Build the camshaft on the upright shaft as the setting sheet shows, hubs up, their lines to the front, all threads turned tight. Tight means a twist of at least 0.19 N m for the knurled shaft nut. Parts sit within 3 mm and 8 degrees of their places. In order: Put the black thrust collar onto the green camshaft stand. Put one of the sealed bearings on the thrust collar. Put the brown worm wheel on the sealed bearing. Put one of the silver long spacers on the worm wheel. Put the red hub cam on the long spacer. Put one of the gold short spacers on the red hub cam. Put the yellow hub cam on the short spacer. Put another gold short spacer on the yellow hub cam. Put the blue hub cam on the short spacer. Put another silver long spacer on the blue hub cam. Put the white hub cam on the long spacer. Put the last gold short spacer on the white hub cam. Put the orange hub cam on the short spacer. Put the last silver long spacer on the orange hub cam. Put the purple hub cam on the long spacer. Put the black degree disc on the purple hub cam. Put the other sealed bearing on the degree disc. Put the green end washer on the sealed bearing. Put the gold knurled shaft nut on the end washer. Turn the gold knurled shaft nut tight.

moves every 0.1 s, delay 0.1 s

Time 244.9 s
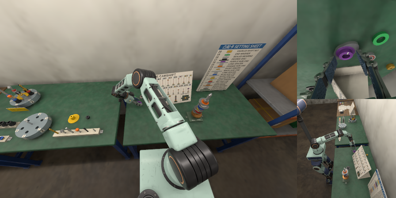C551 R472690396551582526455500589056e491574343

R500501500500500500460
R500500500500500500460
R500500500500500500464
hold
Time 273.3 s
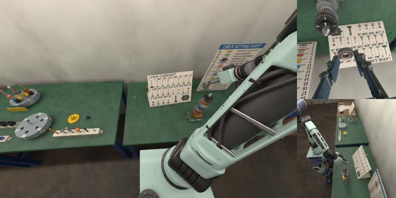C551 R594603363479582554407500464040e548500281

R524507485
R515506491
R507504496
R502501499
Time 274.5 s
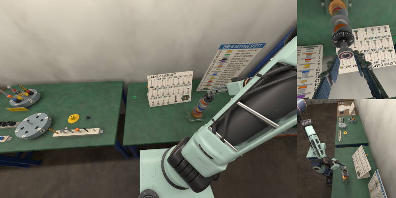C551 R600613360479580557406501465040e556503284

R500510500
R500509500
R499508500
R500507500
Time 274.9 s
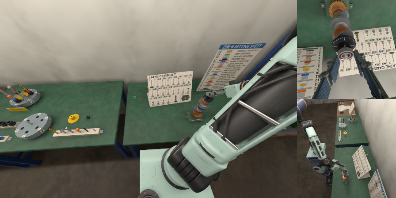C551 R600617360479580557406501465040e558504286

R499506500
R499505500
R499503500
R499502500500500500522
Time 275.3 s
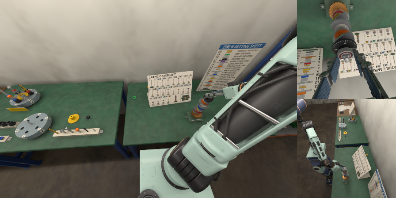C551 R600619360479580557406501465040e559505287

R499501500500500500500
hold
hold
hold
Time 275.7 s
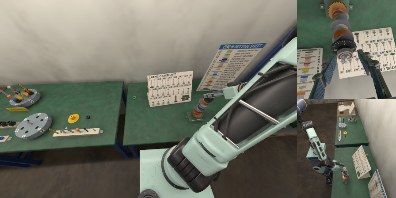C551 R600619360479580557406501465062e559505287

hold
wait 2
R503491494
R504481488500500501500
R499474487
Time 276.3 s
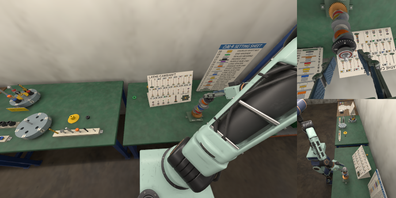C551 R601615357479579557406500465062e557503284

R490474493499500500496
R474481508
R461491522
R453498527499500500500
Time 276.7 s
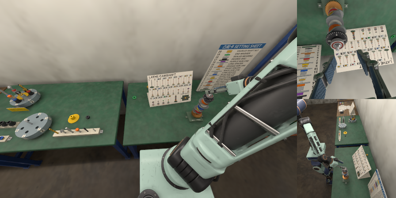C551 R588607361479580556406500465058e548500279

R453500526498501499500
R452502525497501499500
R453504524
R452506523498501500500
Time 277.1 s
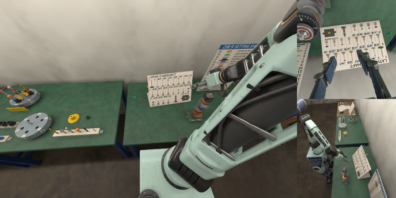C551 R567608372481582553406500466058e541498278

R452507521497502499500
R451509519497501499500
R451512518498501499500
R451514517498501499500
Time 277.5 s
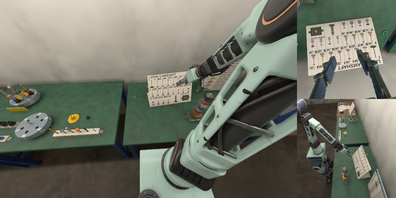C551 R549612379483585550405500468058e537498280

R450515516498501500500
R451516514498502500500
R452518512
R451521511500501500500
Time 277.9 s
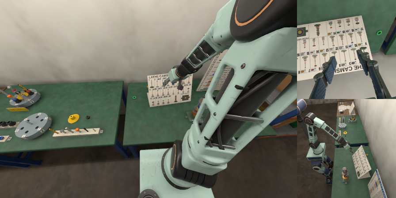C551 R527620385485586548404500470058e533500287

R452523511500501500500
R454524511
R454525510501501501500
R456527509
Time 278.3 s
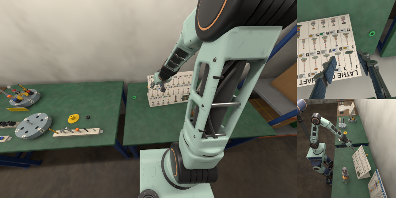C551 R505632390486586548404500472058e525504299

R456529510502501500500
R457530511502501501500
R458532511503500501500
R460533512503500501500
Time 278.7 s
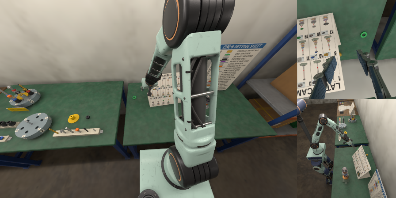C551 R488644394486585551404500473058e515512312

R461534513503500501500
R462536514503500501500
R465537516
R468538517502500501500
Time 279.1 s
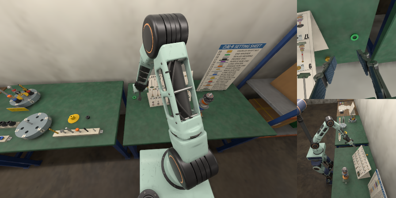C551 R470661401485583554404500473058e503526324

R471539518
R477536517
R484532516501499501500
R491523512
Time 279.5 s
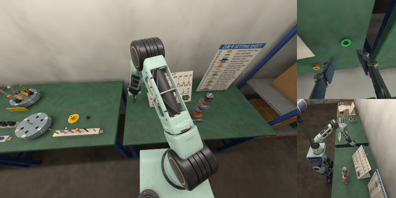C551 R461675407485582555404500473058e495541332

R497516509
R499507505
hold
hold
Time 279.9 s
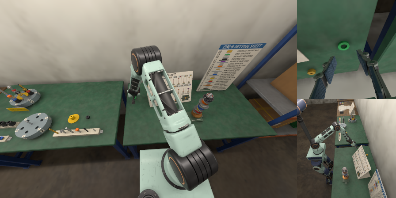C551 R460679410484582555404500473058e495546335

hold
R500506503
R500513505
R500521508
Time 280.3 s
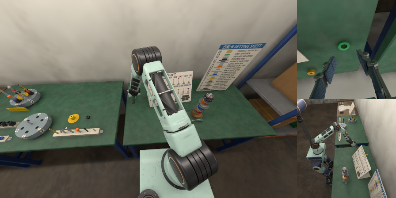C551 R460683411484582555404500473058e495548336

R499523510
R499520508
R499514506
R499508504
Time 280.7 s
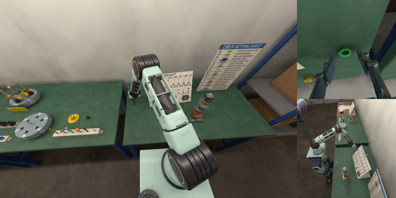C551 R460691414484582555404500473058e494557340

R499505503
hold
hold
R500499500500501500460
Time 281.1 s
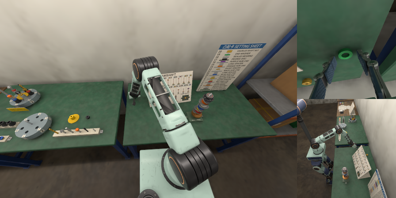C551 R459692415484582555404500473058e494558340

R500500500500501500460
R500500500500500500460
R500501500500499500460
R500500500500500500460
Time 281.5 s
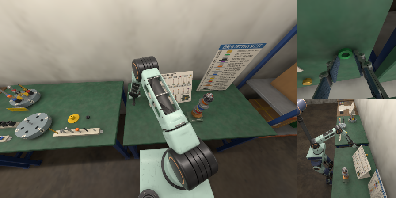C551 R459692415484582555404500473037e494558340

hold
hold
hold
R500492500
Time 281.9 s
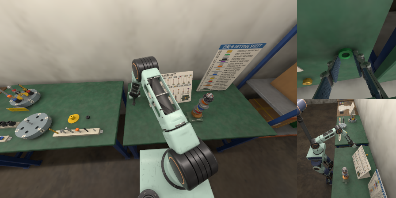C551 R459692415485582555404500473037e493558340

R501484499
R504474494
R507468486
R515465479
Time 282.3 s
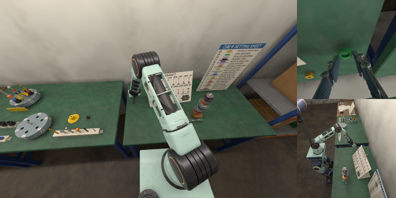C551 R461682412484582555404500473037e495548336

R522464474499500499500e523459486
R527465473e526460484
R531467474498501500500
R534468476497501499500
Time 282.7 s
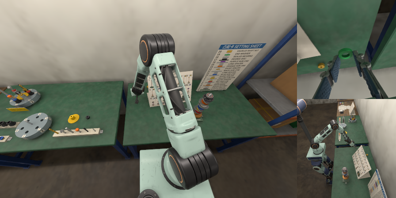C551 R472666401485582554404500474037e506531329

R536469479497501499500
R538469481497502499500
R540470482
R541471484497502499500
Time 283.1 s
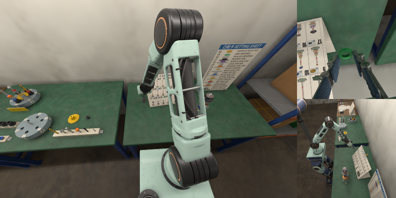C551 R491651391487585552403500476037e517517318

R543471486
R543471488498502499500
R545472488498502500500
R545473489498502500500
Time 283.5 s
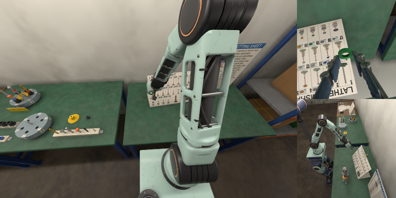C551 R507640386489586550402500478037e528507305

R545473490499502500500
R544473491500502499500
R545474492500502499500
R546475492500502500500
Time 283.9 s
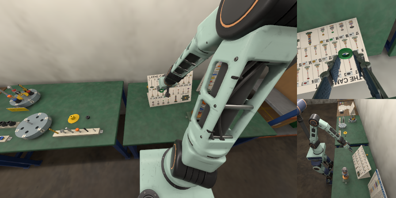C551 R526628382490586550402500481037e537501291

R547475492501502500500
R547475492501502500500
R546476493501503500500
R547477492502503500500
